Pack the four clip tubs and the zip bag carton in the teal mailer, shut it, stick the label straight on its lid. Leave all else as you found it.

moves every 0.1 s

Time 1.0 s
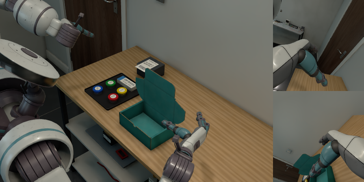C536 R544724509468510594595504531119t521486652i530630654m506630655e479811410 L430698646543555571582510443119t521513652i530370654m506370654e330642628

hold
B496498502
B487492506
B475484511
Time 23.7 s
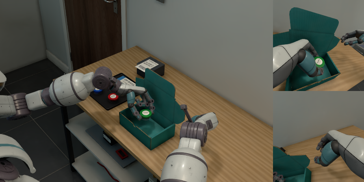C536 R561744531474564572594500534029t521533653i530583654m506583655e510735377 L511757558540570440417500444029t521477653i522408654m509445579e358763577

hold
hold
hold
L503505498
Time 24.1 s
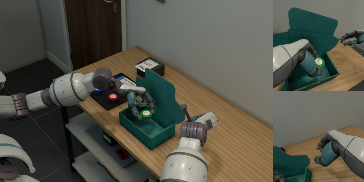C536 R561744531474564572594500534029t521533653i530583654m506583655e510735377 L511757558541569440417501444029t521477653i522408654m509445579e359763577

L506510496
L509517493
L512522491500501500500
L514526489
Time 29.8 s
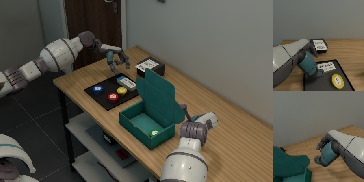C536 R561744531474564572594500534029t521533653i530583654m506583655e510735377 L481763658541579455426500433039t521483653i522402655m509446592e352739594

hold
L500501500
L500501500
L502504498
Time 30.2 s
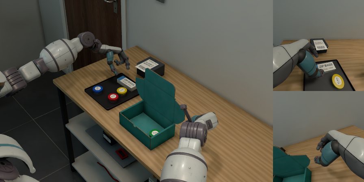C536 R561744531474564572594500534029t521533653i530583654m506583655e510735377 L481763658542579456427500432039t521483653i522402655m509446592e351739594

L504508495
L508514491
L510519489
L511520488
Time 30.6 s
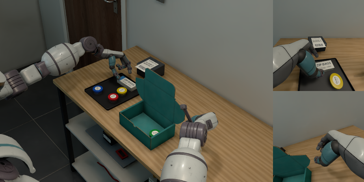C536 R561744531474564572594500534029t521533653i530583654m506583655e510735377 L484769655542579456427500432039t521483653i522402655m509446592e352742592

L510519489
L509516490
L507514492
L505511494
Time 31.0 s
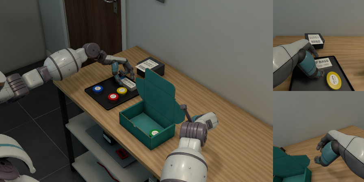C536 R561744531474564572594500534029t521533653i530583654m506583655e510735377 L488776651541579456427500432039t521483653i522402655m509446592e354746590

L504508496
hold
hold
L500500500t500498500i500502500
Lt500495500i500505500
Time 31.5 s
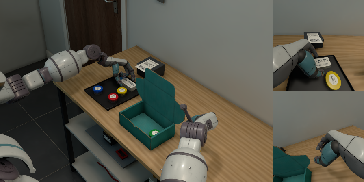C536 R561744531474564572594500534029t521533653i530583654m506583655e510735377 L489777650542579456427500432038t521483653i522402655m509446592e355747590

Lt500492500i500508500
Lt500490500i501510500
Lt500489500i501510500
Li501505500
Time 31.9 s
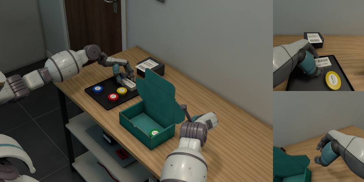C536 R561744531474564572594500534029t521533653i530583654m506583655e510735377 L489777650542579456427500432024t521473653i522411655m509446592e355747590

Lt500501500i500502500
Lt501498499i501506499m500500498
Lt501494498i501509498m500501496
Lt501492498
Lt501489498i501510498m500500496
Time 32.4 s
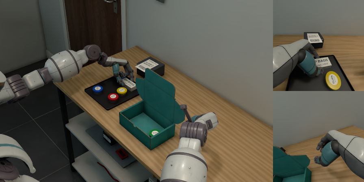C536 R561744531474564572594500534029t521533653i530583654m506583655e510735377 L489777650542579456427500432023t521474653i523413655m509446589e355747590

Lm500500496
Lm500500496
Lm500500496
hold
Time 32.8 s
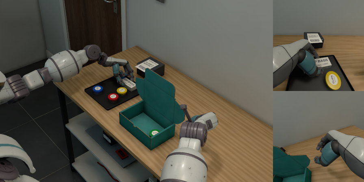C536 R561744531474564572594500534029t521533653i530583654m506583655e510735377 L489777650542579456427500432023t521473653i522413654m509446584e355747590

L500499500m500500496
L500494500
L499487499
L499478495m500499498
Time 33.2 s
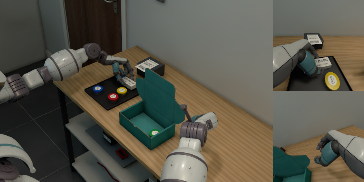C536 R561744531474564572594500534029t521533653i530583654m506583655e510735377 L489774650542579456427500432023t521473653i522413654m509446580e354746590

L499472488e490492506
L498470475500501500500
L497472463500502500500
L496477454500503500500
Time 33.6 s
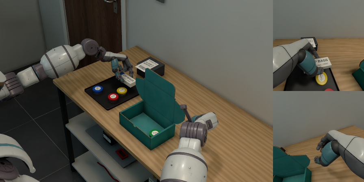C536 R561744531474564572594500534029t521533653i530583654m506583655e510735377 L488762638541580456426501433024t521473653i522413654m509445579e348745592

L496481451500503500500
L496487448499503500500
L496491447499503500500
L496494446499503500500
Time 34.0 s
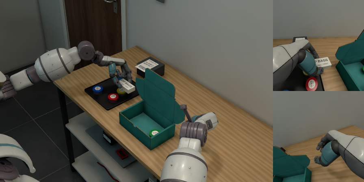C536 R561744531474564572594500534029t521533653i530583654m506583655e510735377 L486758619540580455424501435024t521473653i522413654m509445579e339748591

L496494446499503500500e485505498
L496495446499503501500
L497495446499503500500
L502496448500503500500
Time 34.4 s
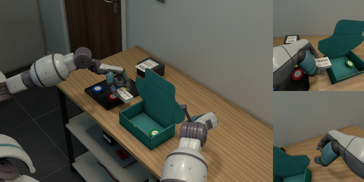C536 R561744531474564572594500534029t521533653i530583654m506583655e510735377 L484755594538580453421501438024t521473653i522413654m509445579e334750589

L510497452
L522498456499502500500
L532500459
L538500462499502500500
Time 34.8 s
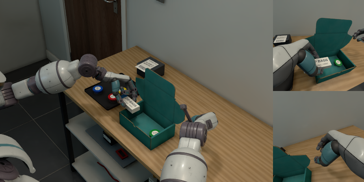C536 R561744531474564572594500534029t521533653i530583654m506583655e510735377 L494754576537579452420500440024t521473653i522413654m509445579e342754586

L538500465e540505491
L530501473
L520500482
L509501491
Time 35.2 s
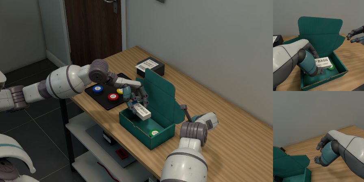C536 R561744531474564572594500534029t521533653i530583654m506583655e510735377 L505755565536579451419500441023t521473653i522413654m509445579e355756583

hold
hold
hold
L501504500
L502510501
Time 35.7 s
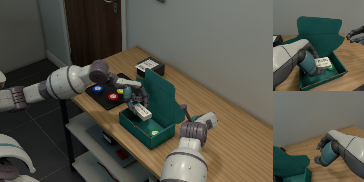C536 R561744531474564572594500534029t521533653i530583654m506583655e510735377 L505755565536579451419500441023t521473653i522413654m509445579e356757583

L503519502
L503524503
L504528503
L504527504501500500500
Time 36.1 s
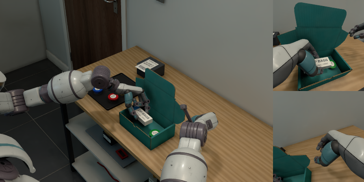C536 R561744531474564572594500534029t521533653i530583654m506583655e510735377 L507764566536579451419500441023t521473653i522413654m509445579e355760580

L504525502
L503522501
L503519499
L502516499e498504498
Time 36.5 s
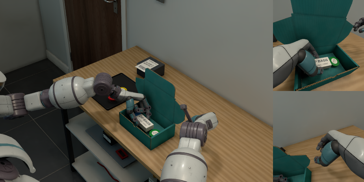C536 R561744531474564572594500534029t521533653i530583654m506583655e510735377 L508774567536580451419500441023t521473653i522413654m509445579e355763578

L501512499
L501508499t501493499i501507499m500499500
L501504499t500498500i500502500m500499500
Lt500501500i500499500m500501500
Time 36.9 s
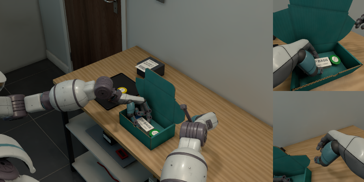C536 R561744531474564572594500534029t521533653i530583654m506583655e510735377 L509778566536580451419500441024t522473653i522413655m509445579e355764577

Lm500501500
Lt500501500i500499500
Lt500501500
Lt500503500i499497500
Lt500507500i499492500m500500504
Lt500505500m500500507
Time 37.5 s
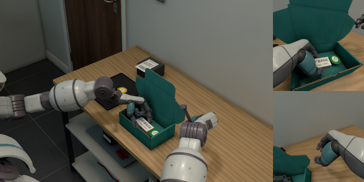C536 R561744531474564572594500534029t521533653i530583654m506583655e510735377 L509778566536580452419500441031t521478653i522408655m509445580e355764577

Li500496500m500500507
Lm500500508
Lm500500507
hold
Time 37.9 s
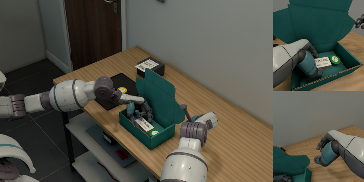C536 R561744531474564572594500534029t521533653i530583654m506583655e510735377 L509778566536580452419500441035t521481653i522404655m509446589e355764577

Lt500499500
Lm500500501
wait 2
L500495500
L499489501
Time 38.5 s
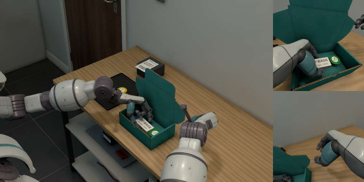C536 R561744531474564572594500534029t521533653i530583654m506583655e510735377 L509776566536580452419500441035t521480653i522404655m509446592e355764577

L497479501
L494472501
L489465502
L485462504t500502500i500498500
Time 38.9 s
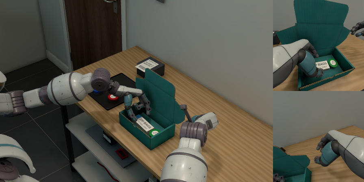C536 R561744531474564572594500534029t521533653i530583654m506583655e510735377 L505764567536580452420501441035t521480653i522404655m509446592e355761580

L480467510499501500500t500505500i500495500
L475475517499502500500t500507500i500493500e479484514
L469486526498503500500e470485514
L465493535498504499500e465486513
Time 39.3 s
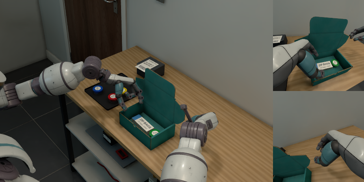C536 R561744531474564572594500534029t521533653i530583654m506583655e510735377 L496755573535579450418500442044t521486653i522397655m509446592e346755586

L465500540497505499500
L470501543497506499500
L479504546497507499500
L488507550496508499500
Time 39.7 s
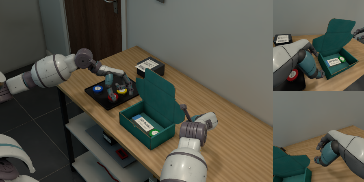C536 R560744531474564572594500534029t521533653i530583654m506583655e510735377 L483756593532576444413500450045t521487653i522397655m509446592e335751589

L495510552495509499500
L497511553495510498500
L497512554496510498500
L497511555496509498500
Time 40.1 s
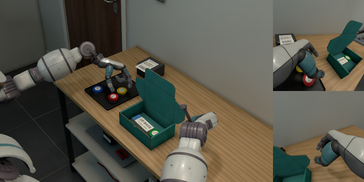C536 R561744531474564572594500534029t521533653i530583654m506583655e510735377 L481760615525571434407499463045t521487653i522397655m509446592e343748590

L498511553496509499500
L498510550496509499500
L499508542497507499500
L499508533498506499500
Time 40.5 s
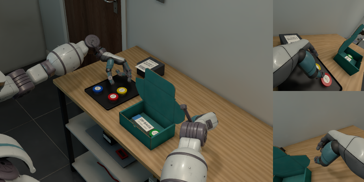C536 R561744531474564572594500534029t521533653i530583654m506583655e510735377 L480763633520566428404500474045t521487653i522397655m509446592e361740592

L499507529499505500500
L499505526500504500500
L499504520500503500500
L500504514500503501500
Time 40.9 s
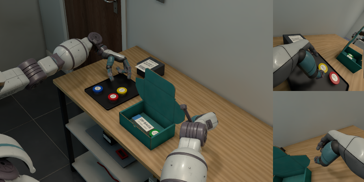C536 R561744531474564572594500534029t521533653i530583654m506583655e510735377 L480766644516564425402501480045t521487653i522397655m509446592e378727592

L500503510500502501500
L499500504e537458494
Le520476497
hold
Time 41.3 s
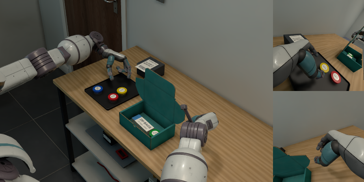C536 R561744531474564572594500534029t521533653i530583654m506583655e510735377 L480766645514564425402501482045t521487653i522397655m509446592e391711590

hold
hold
hold
hold
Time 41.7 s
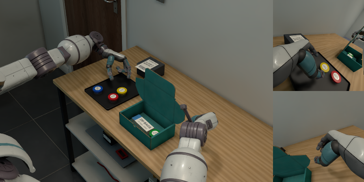C536 R561744531474564572594500534029t521533653i530583654m506583655e510735377 L479766646514564425402500482045t521487653i522397655m509446592e392711590

L501499500
hold
hold
hold
L501504497e485519505
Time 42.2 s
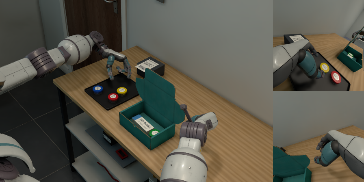C536 R561744531474564572594500534029t521533653i530583654m506583655e510735377 L480766646514564425402500482045t521487653i522397655m509446592e392711590

L501509493500501500500e472533506
L501516489e469538504
L503519484
L504519482
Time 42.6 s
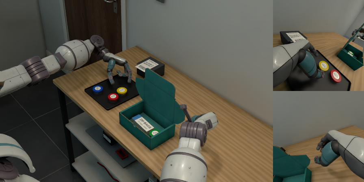C536 R560744531474564572594500534029t521533653i530583654m506583655e510735377 L481771641513565425402500483045t521487653i522397655m509446592e381724591

L503518483
L502515485
L502513486
L502509490
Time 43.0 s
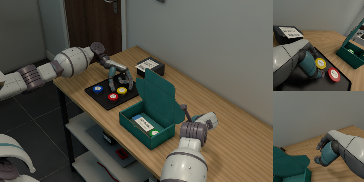C536 R561744531474564572594500534029t521533653i530583654m506583655e510735377 L482777635513565425402500483045t521487653i522397655m509446593e374734590

L501506493
hold
hold
hold
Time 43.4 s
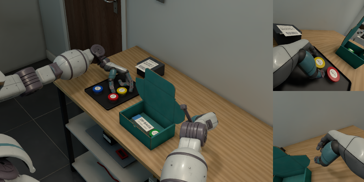C536 R561744531474564572594500534029t521533653i530583654m506583655e510735377 L482779633514564425402500482045t521487653i522397655m509446593e372736590

L500501500t500494500i500503500
Lt500491500i500507500
L500500500500501500500t500488500i500510500
L500500500t500489500i500511500
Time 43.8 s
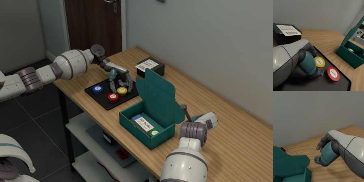C536 R561744531474564572594500534029t521533653i530583654m506583655e510735377 L482780632513564425401500483034t521479653i522403655m509446592e373736590

Lt500501500i500502500
Lt500499500i500503500m500500499
Lt501495499i501506499m500500496
Lt501492499i501509499
Lm500500496
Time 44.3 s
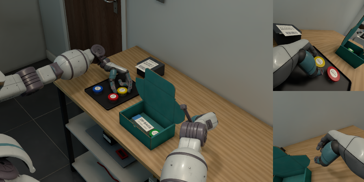C536 R561744531474564572594500534029t521533653i530583654m506583655e510735377 L482780632513564424401500483029t521476653i522408655m509446589e373736590

Lt500490499i501510499m500500496
Lm500500496
Lm500500496
Lm500500496
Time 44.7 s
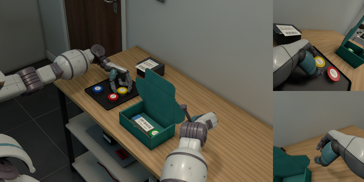C536 R561744531474564572594500534029t521533653i530583654m506583655e510735377 L482780632513564424401500483028t521476653i522408655m509446584e373736590

hold
Lm500500496
hold
L499500501
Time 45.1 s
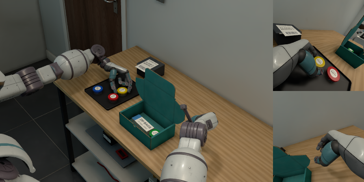C536 R561744531474564572594500534029t521533653i530583654m506583655e510735377 L482780632513564424401500483028t521476653i522408655m509445580e373736590

Lm500499499
hold
hold
L500493500
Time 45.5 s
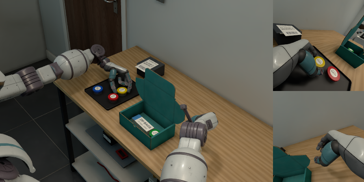C536 R561744531474564572594500534029t521533653i530583654m506583655e510735377 L482780633513564424401500483029t521476653i522408655m509445579e373736590

L501486499
L500476495500498500500
L500470488500496500500
L499469477500493500500e454514506
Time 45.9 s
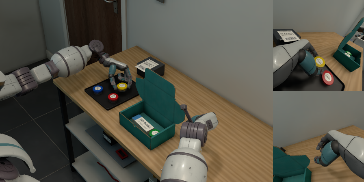C536 R561744531474564572594500534029t521533653i530583654m506583655e510735377 L482769629516565425402500480029t521476653i522408655m509445579e366737591

L499472468500491500500e448516504
L499477459499489500500e445517501
L500481451499487499500e446516499
L500486446499487499500
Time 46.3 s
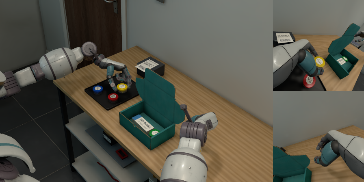C536 R561744531474564572594500534029t521533653i530583654m506583655e510735377 L482760612527565429407500464029t521476653i522408655m509445579e344743592

L499490443499487499500
L501493443499487499500
L505494444499488499500
L514495447499491499500
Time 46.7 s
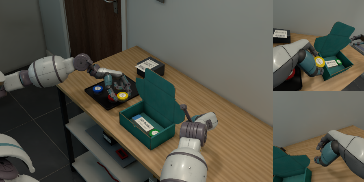C536 R560744531474564572594500534029t521533653i530583654m506583655e510735377 L484757588540564435415500448029t521476653i522408655m509445579e328746591

L525497452500494500500
L534500456500496500500e526509496
L538501458499497500500
L539501459499497500500
